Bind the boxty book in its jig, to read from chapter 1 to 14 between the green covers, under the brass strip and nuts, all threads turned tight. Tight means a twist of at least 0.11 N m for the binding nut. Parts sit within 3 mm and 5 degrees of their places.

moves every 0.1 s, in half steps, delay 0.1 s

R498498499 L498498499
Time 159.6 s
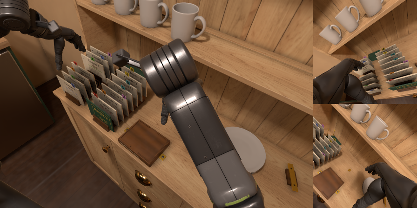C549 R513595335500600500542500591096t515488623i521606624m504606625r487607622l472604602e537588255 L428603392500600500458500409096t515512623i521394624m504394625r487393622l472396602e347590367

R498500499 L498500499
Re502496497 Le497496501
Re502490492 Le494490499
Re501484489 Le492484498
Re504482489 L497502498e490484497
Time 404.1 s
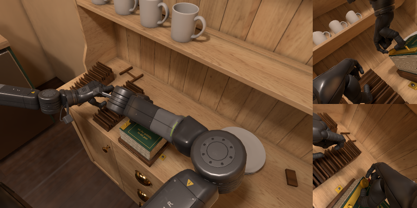C549 R485652368500600500541500591020t516522607i517572608m507544568r490540560l478540554e531586291 L455652389555577533434564460019t517477606i517429608m506457574r490460566l478461560e335622365

Ri500499500r500500502l501499503
R501496498r500500502
Rr500500502l501500502
R501494498r500500502
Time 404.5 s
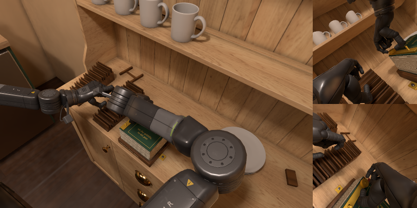C549 R485652369500600500541500591020t516522607i517571608m507544574r490540563l479539558e531586291 L455652389555577533434564460019t517477606i517429608m506457574r490460566l478461560e335622366

R501478498r500500502l500500502
R507460499t500499500i499501500r500500502e499476493
R536462509501504498500e506476485
R567476520500508500500
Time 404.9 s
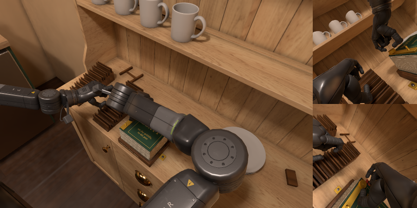C549 R486646369500600500541500591021t516522607i517571608m507544574r490540566l478539560e531583289 L455652389555577533434564460019t517477606i517429608m506457574r490460566l478461560e335621365

R595494526499512502500i500501500
R606496532502512501500
R606512532500514500500
R598528530501512498500
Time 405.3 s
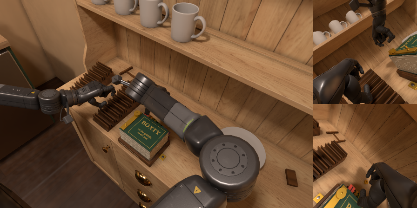C549 R506645375500600500548500588022t517521607i517573608m507544574r490540566l478539560e535585286 L455653389555577533434564460019t517477606i517429608m506457574r490460566l478461560e335621365

R582554526501510498500
R567578520503508499500
R549594514502506501500
R540592511502506501500
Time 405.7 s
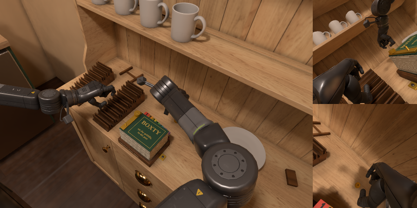C549 R522658381500600500554500584022t517521607i517573608m507544574r490540566l478539560e536595287 L455652389555577533434564460019t517477606i517429608m506457574r490460566l478461560e335621365

R528578507
R519552504501502498500
R508524502501502498500
R503506499
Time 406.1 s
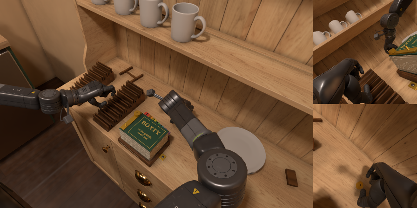C549 R528673383500600500556500583022t517521607i517573608m507544574r490540566l478539560e535602289 L455652389555577533434564460019t517477606i517429608m506457574r490460566l478461560e335621365

hold
hold
R501512498
R501524498
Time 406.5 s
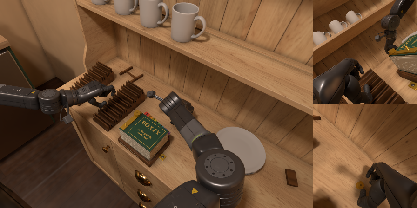C549 R528674383500600500557500582022t517521607i517573608m507544574r490540566l478539560e535602289 L455652389555577533434564460019t517477606i517429608m506457574r490460566l478461560e335621365

R501532498
R501528498
R499518497
hold
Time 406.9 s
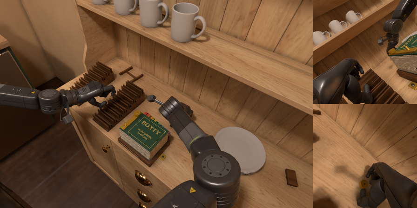C549 R528680383500600500557500582022t517521607i517573608m507544574r490540566l478539560e535606290 L455652389555577533434564460019t517477606i517429608m506457574r490460566l478461560e335621365

hold
R501496498
hold
R501498498
hold
R499500497
R499500497t500503500i500497500
Rt501505500i501495500
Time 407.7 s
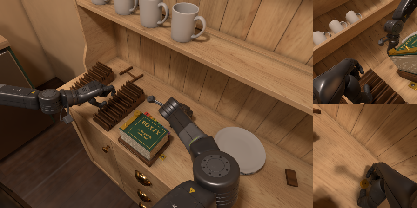C549 R528680383500600500557500582022t517521607i517573608m507544574r490540566l478539560e535606290 L455652389555577533434564460019t517477606i517429608m506457574r490460566l478461560e335621365

R501500498i501495500
Ri501495500
Rt500502500i500495500
Ri500495500
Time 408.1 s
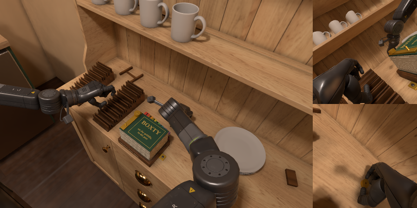C549 R528681383500600500557500582014t517526607i518567608m507544574r490540566l478539560e535606290 L455652389555577533434564460019t517477606i517429608m506457574r490460566l478461560e335621365

Rt500502500i500495500
Rt500499499i500499499
Rt500502498i500498498m500500499r500500499l501500499
R499500497t500505498i501496497m500500497r500500497l501500497
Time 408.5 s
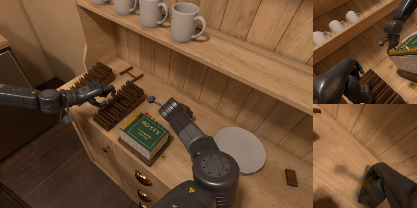C549 R528681383500600500557500582012t517526607i518563608m507544574r490540566l478539560e535606290 L455652389555577533434564460019t517477606i517429608m506457574r490460566l478461560e335621365

hold
R499500497t500505499i501494498m500500497r500500497
R501500498t500504499m500500497r500500497l501501497
R501502498t500501499i500496499m500500497
